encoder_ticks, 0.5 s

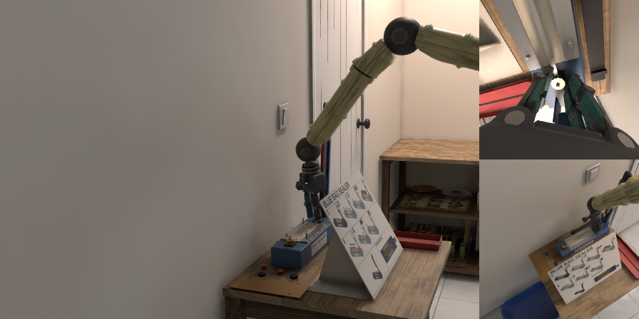R joints 118 40 -19 75 -10 -41 131, 628 -781 99, -14 -3 -99, 24 -97 -1, 31. Torso joints 756. Base. Camera 1432 1053 691, -27 -94 -19, -96 28 -3
3388,2498,1836,2904,1935,1580,3539,31,756,0,0,2048

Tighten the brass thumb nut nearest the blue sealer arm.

3452,2559,1888,2980,1670,1682,3065,31,756,0,0,2048
